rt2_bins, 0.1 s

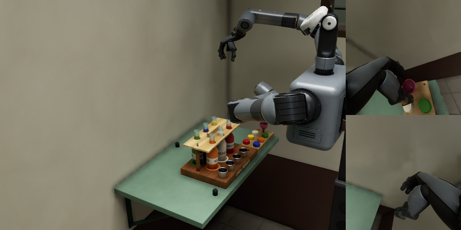R 629 -345 404, 0 0 -100, 97 -23 0, 50, tips 16 13 124, 27 80 125, 6 80 124, -13 40 66. L 411 -349 102, 0 1 -100, -41 91 0, 60, tips 17 -9 124, 27 -85 125, 6 -85 125, -13 -40 66. Base. Camera -300 1356 960, 56 -72 -41, -81 -59 -5

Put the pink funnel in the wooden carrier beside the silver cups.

0 128 128 128 128 128 128 122 128 128 128 128 128 128 128 128 128 128 128 128 128 128 128 128 128 128 96 128 128 128 128 128 128 128 128 128 128 128 128 128 128 128
